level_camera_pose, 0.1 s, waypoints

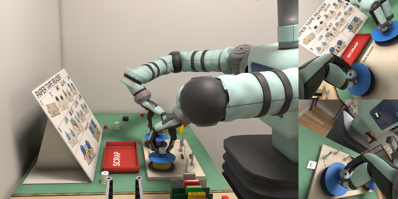R 37 364 992, 0 100 -1, 86 -1 -50, 22, tips 13 21 104, 17 56 106, 4 56 105. L 53 363 824, 0 100 1, 98 0 -18, 20, tips 13 -24 104, 18 -57 105, 4 -56 105. Base. Camera 438, 1 25 97, 100 -3 0
R509591498500600499586499450022t500500500i500500500m500500500 L513591456500600501598500482020t500500500i500500500m500500500 B500500500

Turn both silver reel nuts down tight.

R509591498500600499561500421005t502520494i500487496m500495498 L513591456500600500585500447003t505462479i499525489m501512495
